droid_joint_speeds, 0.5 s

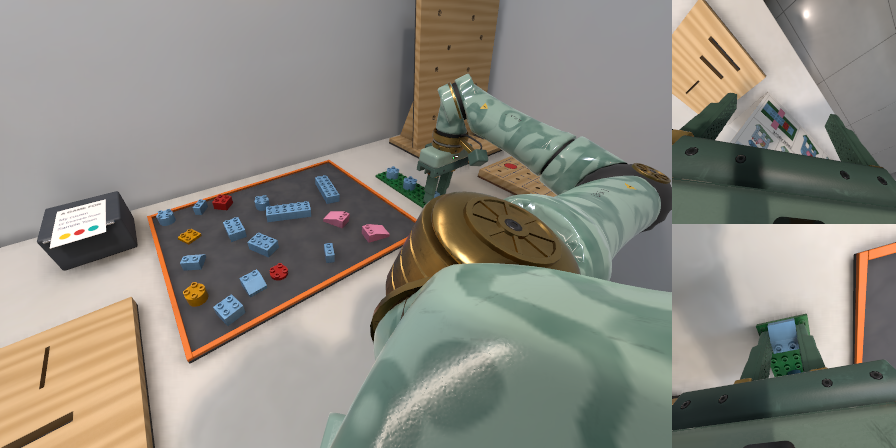R joints 124 138 -89 99 -142 127 136, 147 -673 25, -1 1 -100, 64 77 1, 31. L joints 151 29 -100 98 163 -116 106, 511 110 236, 1 0 -100, 0 100 0, 110. Torso joints 112. Base. Head -73 39. Camera 206 -82 390, 23 -74 -64, -96 -29 0

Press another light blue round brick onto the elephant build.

[-0.09, -0.01, 0.10, 0.01, 0.04, 0.05, -0.03, 0.48, 0.00, 0.00, 0.00, 0.00, 0.00, 0.00, 0.00, 0.00, 0.000, 0.000, 0.000, 0.000, 0.00, 0.00]
